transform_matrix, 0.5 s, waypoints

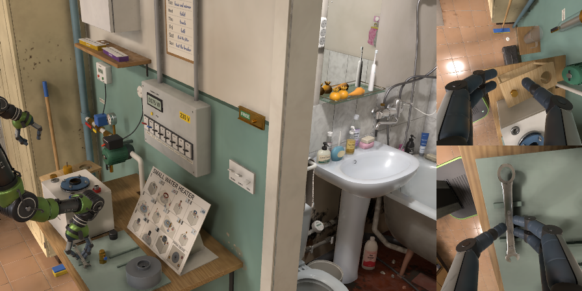R 406 -133 28, 0 0 -100, 98 -21 0, 9, tips 0 -12 143, 12 14 145, -12 13 146. L 550 439 322, 31 14 -94, 87 -44 22, 42, tips 0 30 146, 12 -28 146, -12 -29 147. Base. Camera -408 -1610 1207, 68 62 -40, 67 -74 1
right matrix: 0.213 0.977 0.004 0.406 0.977 -0.213 0.000 -0.133 0.001 0.004 -1.000 0.028; gripper: 0.009; thumb: 0.000 -0.012 0.143; index: 0.012 0.014 0.145; middle: -0.012 0.013 0.146
left matrix: 0.381 0.870 0.313 0.550 0.887 -0.439 0.142 0.439 0.261 0.223 -0.939 0.322; gripper: 0.042; thumb: 0.000 0.030 0.146; index: 0.012 -0.028 0.146; middle: -0.012 -0.029 0.147
base: 0.000 0.000 0.000

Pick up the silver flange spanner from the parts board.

right matrix: 0.248 0.968 0.028 0.406 0.969 -0.249 0.010 -0.133 0.016 0.024 -1.000 0.048; gripper: 0.000; thumb: 0.000 -0.004 0.140; index: 0.012 0.006 0.143; middle: -0.012 0.005 0.142
left matrix: 0.381 0.870 0.313 0.550 0.887 -0.440 0.143 0.440 0.262 0.223 -0.939 0.322; thumb: 0.000 0.031 0.145; index: 0.012 -0.029 0.146; middle: -0.012 -0.030 0.147
